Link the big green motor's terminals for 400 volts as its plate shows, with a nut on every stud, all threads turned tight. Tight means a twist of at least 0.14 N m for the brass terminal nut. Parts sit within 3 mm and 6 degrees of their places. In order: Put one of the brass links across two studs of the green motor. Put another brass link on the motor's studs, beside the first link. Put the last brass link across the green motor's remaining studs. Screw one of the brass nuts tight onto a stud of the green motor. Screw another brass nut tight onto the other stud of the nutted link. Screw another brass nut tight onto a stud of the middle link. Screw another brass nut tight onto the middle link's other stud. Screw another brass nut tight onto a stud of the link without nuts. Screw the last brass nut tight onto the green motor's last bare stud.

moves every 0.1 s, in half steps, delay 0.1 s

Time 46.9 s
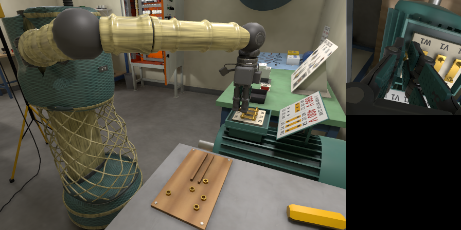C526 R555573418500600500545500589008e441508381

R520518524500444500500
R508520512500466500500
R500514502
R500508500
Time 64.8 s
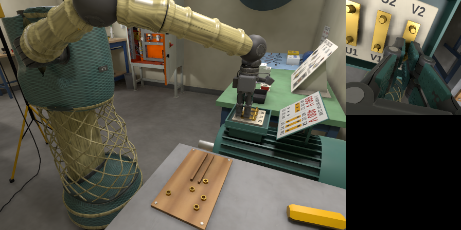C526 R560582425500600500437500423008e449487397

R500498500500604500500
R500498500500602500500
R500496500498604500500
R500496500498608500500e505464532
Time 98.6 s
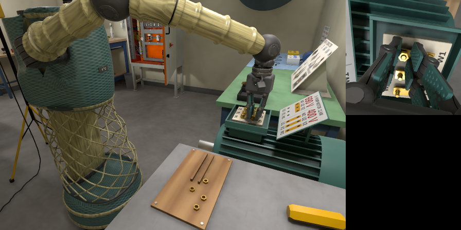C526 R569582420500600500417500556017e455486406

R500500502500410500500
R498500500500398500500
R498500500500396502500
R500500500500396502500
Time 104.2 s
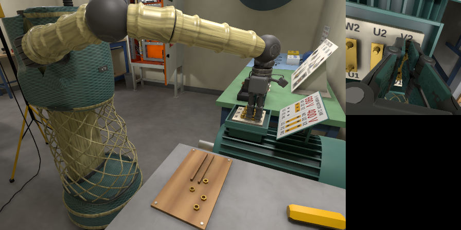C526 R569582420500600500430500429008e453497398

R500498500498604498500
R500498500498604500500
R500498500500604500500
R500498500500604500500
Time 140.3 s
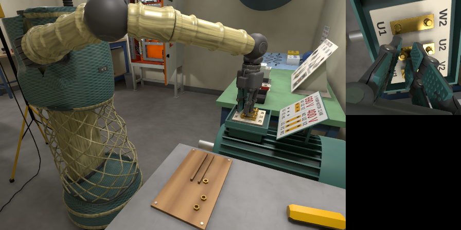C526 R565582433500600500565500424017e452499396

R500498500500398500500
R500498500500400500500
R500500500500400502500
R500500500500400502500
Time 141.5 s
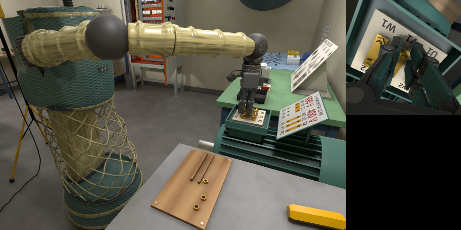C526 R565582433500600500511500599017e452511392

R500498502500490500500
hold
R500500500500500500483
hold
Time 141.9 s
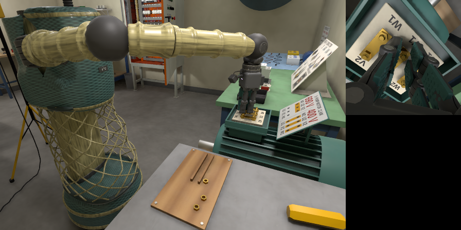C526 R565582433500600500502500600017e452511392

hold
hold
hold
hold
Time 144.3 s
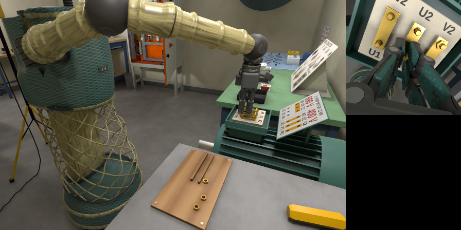C526 R565582433500600500462500408008e453495399

R500498498498606500500
R500498500498604500500
R500498500498604500500
R500498500498604500500
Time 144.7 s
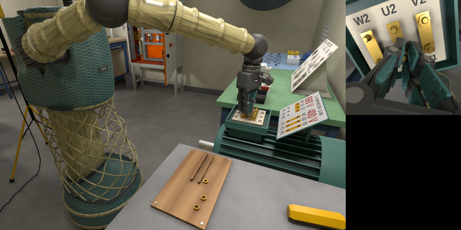C526 R565582433500600500404500473008e454489403

R500498498498604498500
R500498498498596498500
R500498498498576500500
R500498498500552500510
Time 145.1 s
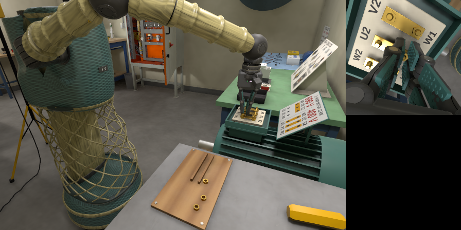C526 R565582433500600500409500541008e454484407

R500498498500526500509
hold
hold
R500498502498482500500
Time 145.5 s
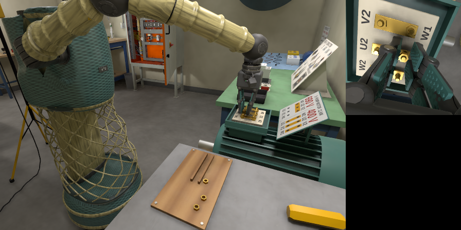C526 R565582433500600500414500552017e454483407

R500500502500442500500
R500500502500410500500e498518484
R498502498500398500500
R500500500500396500500
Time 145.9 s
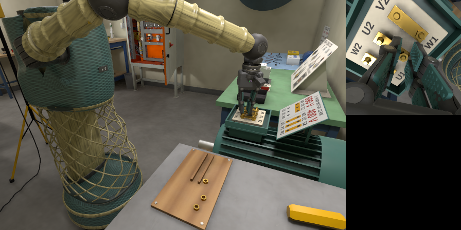C526 R565582433500600500400500505017e454485405

R500500502500396502500
R500500498500396502500
R500500500500396500500
R500498502500398500500
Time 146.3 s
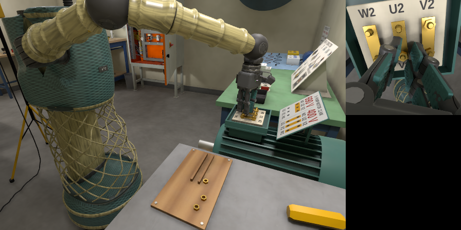C526 R565582433500600500427500432017e453491401

R500500502500398500500
R500500500500396500500
R500502500500396500500
R500500500500396502500e498530488
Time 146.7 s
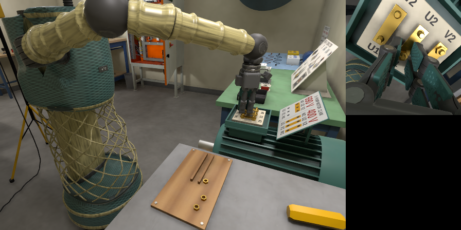C526 R565582433500600500507500400017e453497397

R500498502500396502500
R500502502500396500500
R500500500500396500500
R500500500500398500500
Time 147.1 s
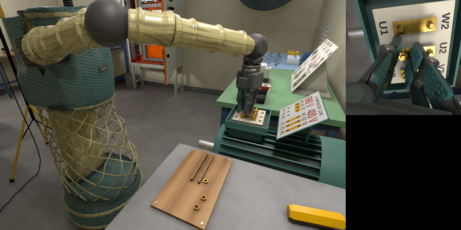C526 R565582433500600500577500436017e452502395

R500500500500402500500
R500500500500402502500
R498498502500400502500
R500500502500402500500
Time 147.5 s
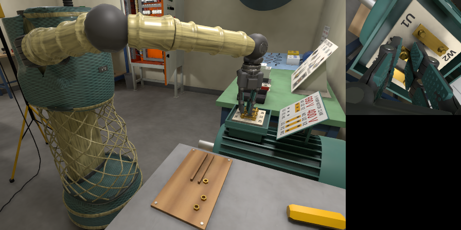C526 R565582433500600500600500507017e452506394

R500500500500402500500
R500500500500400500500
R500500502500402500500
R500498502500402500500
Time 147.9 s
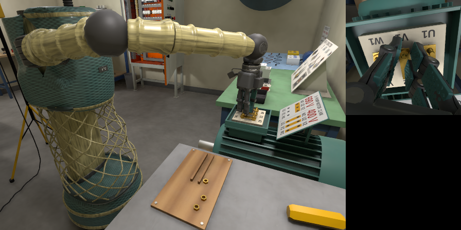C526 R565582433500600500568500573017e452509393

R500498500500400502500e502520498
R500502500498412502500e500528496
R500502500500432500500
R500500502500456500500
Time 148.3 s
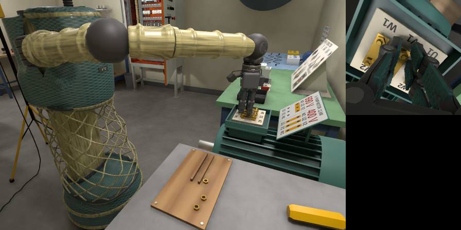C526 R565582433500600500509500600017e452513392

hold
hold
R500500500500500500483
hold
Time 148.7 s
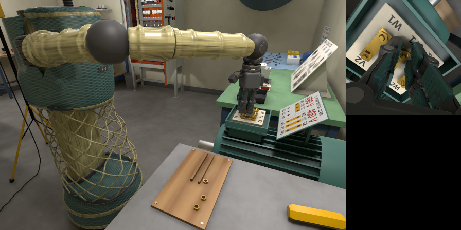C526 R565582433500600500501500600015e452513392

hold
hold
R500498500
hold
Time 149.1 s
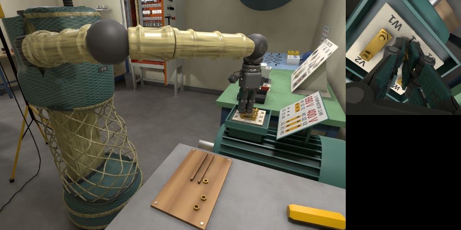C526 R565582433500600500501500600008e452513392

hold
R500498500500542500500
R500498500500584500500e500466508
R500498500500598498500e502442514
R500498500498598500500
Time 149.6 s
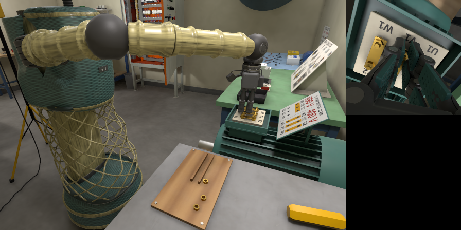C526 R565582433500600501550499587008e452507394

R500498500498600500500
R500498500500600498500
R500498500500600498500
R500498500500602500500
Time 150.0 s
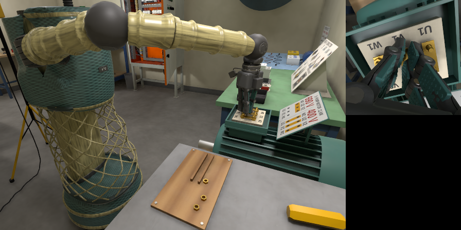C526 R565582433500600500596500528008e452503395

R500498500500602500500
R500498500498602500500
R500498500498604500500
R500498500500604498500
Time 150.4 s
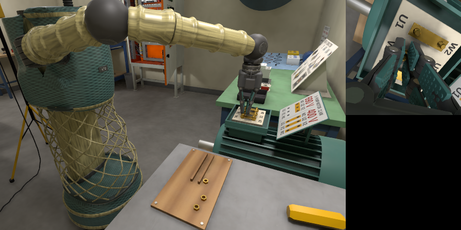C526 R565582433500600500587500451008e453499397

R500498500500604498500e502472512
R500498498498604500500
R500498500498604500500
R500498500498604500500
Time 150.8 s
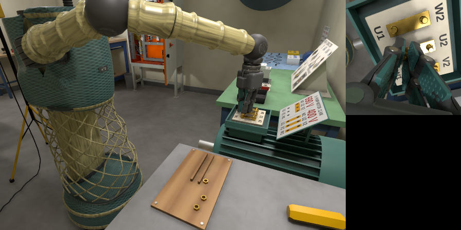C526 R565582433500600500526500403008e453494399

R500498498500604498500
R500498498500602498500
R500498498498604500500
R500498500498604500500
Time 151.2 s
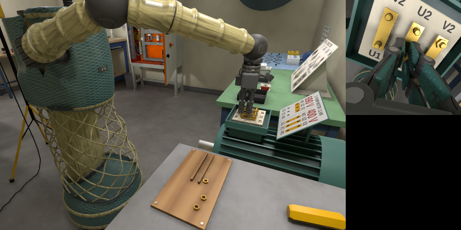C526 R565582433500600501449500414008e454489402

R500496500498604500500
R500496498498604500500
R500496498498604500500e502468526
R500496498498604498500
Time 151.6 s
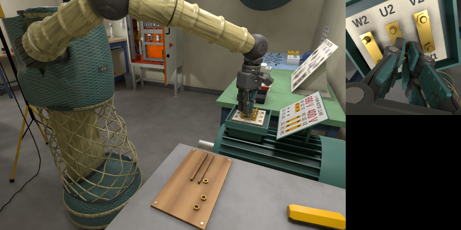C526 R565582433500600501403500476008e454484407

R500496498498608498500
R500496498498596500500
R500496498498572500510
R500496498498544500509
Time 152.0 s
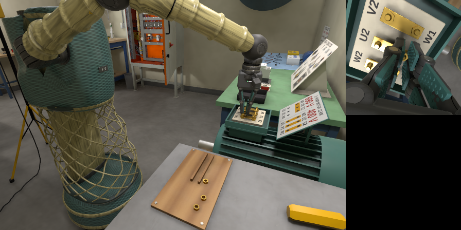C526 R565582433500600500408500539008e455480411

R500496498500518500500
hold
hold
R500500502498470500500
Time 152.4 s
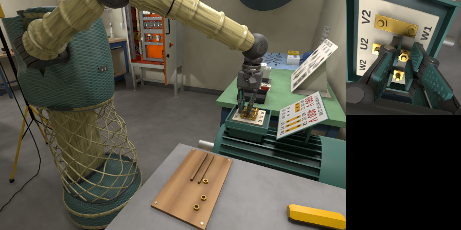C526 R565582433500600501414500552017e455478412

R500500502498426500500e498514486
R500500502500398502500
R500500500500392502500
R498500500500392500500
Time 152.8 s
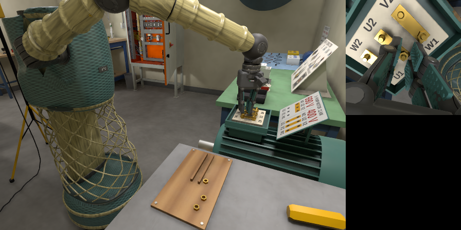C526 R565582433500600500400500496017e455481410

R500500498500394500500
R500500500500396500500
R500502502500396500500
R500500502500396502500
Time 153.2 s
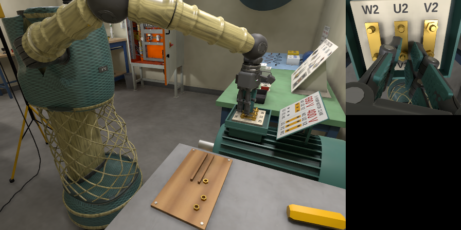C526 R565582433500600500442500419017e453489403

R500500500500396502500
R500498500500396500500e498518486
R500500502500398500500
R500500502500398502500
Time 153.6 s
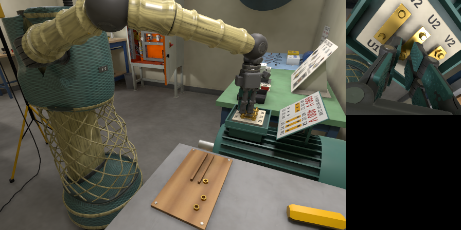C526 R565582433500600500517500402017e453493399

R500500500500396502500
R500500500500396500500
R498500500500396500500e496528484
R500498502500396502500
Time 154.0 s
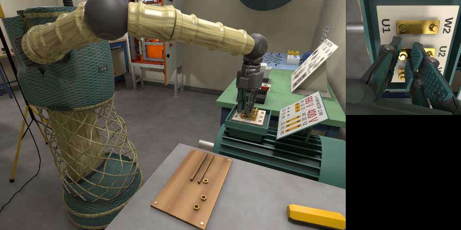C526 R564582433500600500583499444017e452499396

R500502502500396502500
R500500500500396500500
R500500500500398500500
R500500500500400502500
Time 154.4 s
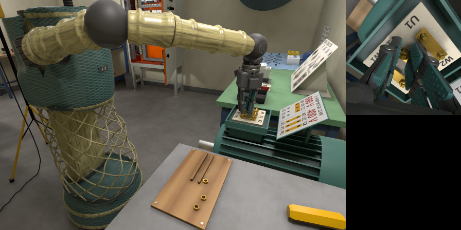C526 R564582433500600500598500520018e452504395

R500500498500402502500
R500500500500402500500
R500498502500402500500
R500500502500400502500
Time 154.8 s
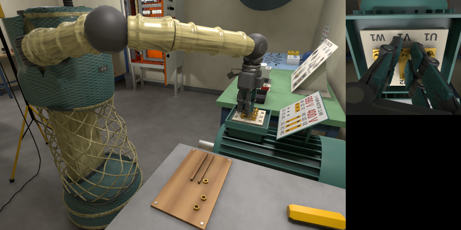C526 R564582433500600500566500575017e452506394

R500500502500406502500e500526494
R500500500500424500500
R500500500500450500500
R500498502500476500500
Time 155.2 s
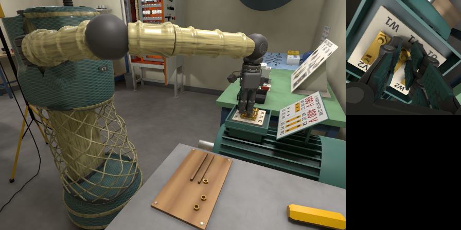C526 R565582433500600500505500600017e452511393

hold
hold
R500500498500500500483
hold
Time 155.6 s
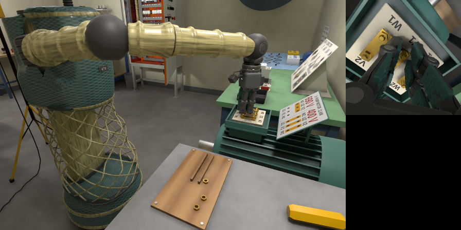C526 R565582433500600500501500600015e452511393

hold
hold
hold
hold
R500498500500544500500
